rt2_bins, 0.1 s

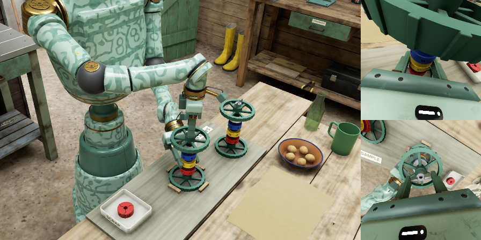R 528 -63 245, -1 -2 -100, 64 -77 1, 51. L 530 -65 98, 83 -41 -38, -44 -90 -1, 51. Base. Camera 1066 -804 939, -50 63 -59, 76 64 5

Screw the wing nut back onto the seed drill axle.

0 128 128 128 128 127 97 160 128 128 128 128 128 128 160 128 128 128
